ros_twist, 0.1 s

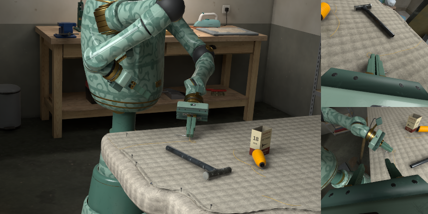R 240 -346 232, 55 61 -57, 74 -68 -1, 60. L 406 -298 99, 21 -79 -58, -97 -26 0, 1. Camera 915 -1975 705, -33 90 -28, 93 36 6

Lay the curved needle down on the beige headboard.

right_twist: {linear: {x: 0.000, y: 0.000, z: 0.000}, angular: {x: 0.00, y: 0.00, z: 0.00}}
right_gripper: {position: 0.060}
left_twist: {linear: {x: 0.004, y: -0.001, z: -0.021}, angular: {x: -0.01, y: 0.05, z: 0.01}}
left_gripper: {position: 0.005}
